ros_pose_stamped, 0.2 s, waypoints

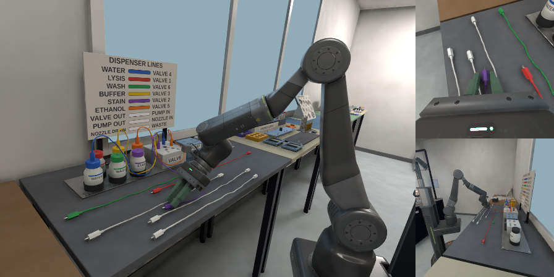R 576 36 25, 47 52 -71, 75 -67 0, 24. Base. Camera 370 615 410, 19 -94 -28, -97 -22 9
pose: {position: {x: 0.5763, y: 0.0364, z: 0.0251}, orientation: {x: -0.843, y: -0.378, z: -0.349, w: 0.155}}
gripper: {position: 0.0235}
base: {forward: 0.0000, left: 0.0000, turn_left: 0.000}

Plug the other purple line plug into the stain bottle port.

pose: {position: {x: 0.5781, y: 0.0374, z: 0.0174}, orientation: {x: -0.843, y: -0.378, z: -0.350, w: 0.154}}
base: {forward: 0.0000, left: -0.0001, turn_left: 0.000}
